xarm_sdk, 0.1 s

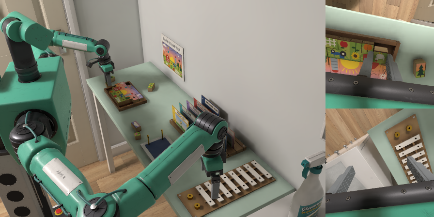R 601 -399 221, 0 0 -100, 0 100 0, 110. L 287 556 78, 1 1 -100, -32 95 1, 26. Base. Camera 393 -1112 1004, 9 82 -57, 99 -15 -6
right.set_servo_cartesian([600.8, -399.1, 220.6, -180.0, -0.1, -180.0])
right.set_gripper_position(850)
left.set_servo_cartesian([286.6, 556.1, 78.3, 179.7, 0.6, -161.3])
left.set_gripper_position(203)
base.move(0.0, 0.0, 0.0)

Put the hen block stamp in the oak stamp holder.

right.set_servo_cartesian([600.9, -399.1, 220.5, -180.0, -0.1, -180.0])
left.set_servo_cartesian([287.5, 556.4, 72.5, 179.7, 0.6, -161.3])
left.set_gripper_position(127)
base.move(0.0, 0.1, 0.0)
